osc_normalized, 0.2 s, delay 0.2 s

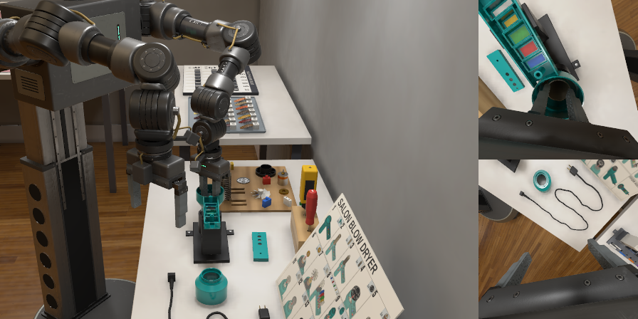R 668 -369 350, 0 0 -100, 100 -5 1, 110. L 479 56 128, 1 0 -100, -100 6 -1, 32. Base. Camera 1304 -1054 900, -50 76 -43, 83 56 2

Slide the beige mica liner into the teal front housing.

[0.000, 0.000, 0.000, 0.000, 0.000, 0.000, -1.00, 0.000, 0.000, 0.003, 0.000, 0.000, 0.000, 0.42, 0.000, 0.000, 0.000]
